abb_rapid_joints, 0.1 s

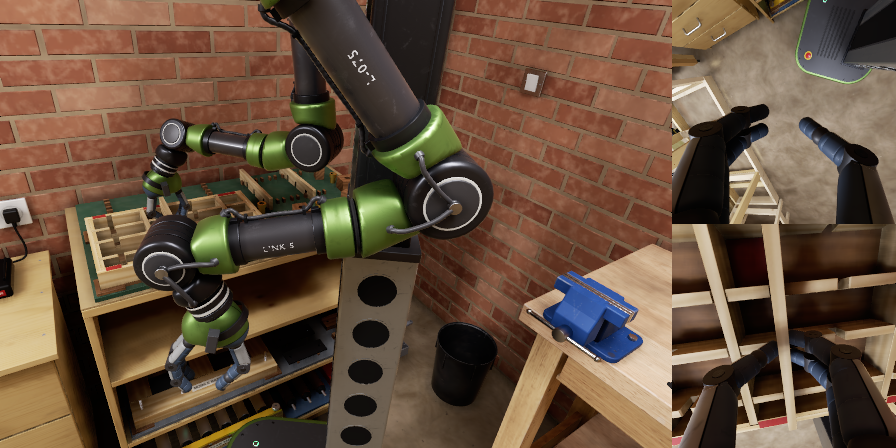R joints 17 -16 105 24 -65 121, 392 -295 937, -5 -16 -99, -82 -56 13, 6, tips 0 -12 144, 12 11 146, -12 10 147. L joints 9 -48 128 0 -108 0, 132 229 970, 20 3 -98, -97 -15 -21, 32, tips 0 25 145, 12 -24 146, -12 -24 146. Torso joints 838. Base. Camera -56 673 1513, 1 -87 -49, -100 -6 7
T_ROB_R: MoveAbsJ [16.7,-15.8,104.8,24.1,-65.4,121.1], vmax, fine, tool0;
T_ROB_R: g_MoveTo 5.5;
T_ROB_R: Set_thumb [0.0,-12.1,144.1];
T_ROB_R: Set_index [11.5,10.6,145.9];
T_ROB_R: Set_middle [-11.5,10.5,146.7];
T_ROB_L: MoveAbsJ [8.6,-48.0,127.8,0.0,-107.9,0.0], vmax, fine, tool0;
T_ROB_L: g_MoveTo 32.3;
T_ROB_L: Set_thumb [0.0,25.2,145.4];
T_ROB_L: Set_index [11.5,-24.2,146.1];
T_ROB_L: Set_middle [-11.5,-24.2,146.1];
Set_torso [838.0];
Set_base [0.0,0.0,0.0];

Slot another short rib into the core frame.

T_ROB_R: MoveAbsJ [17.0,-15.9,106.7,24.1,-67.2,121.6], vmax, fine, tool0;
T_ROB_R: g_MoveTo 6.0;
T_ROB_R: Set_thumb [0.0,-13.6,144.1];
T_ROB_R: Set_index [11.5,12.1,145.9];
T_ROB_R: Set_middle [-11.5,12.1,146.7];
T_ROB_L: MoveAbsJ [8.5,-48.0,127.8,0.1,-107.9,0.1], vmax, fine, tool0;
T_ROB_L: Set_thumb [0.0,25.2,145.3];
T_ROB_L: Set_index [11.5,-24.5,146.2];
T_ROB_L: Set_middle [-11.5,-24.5,146.2];
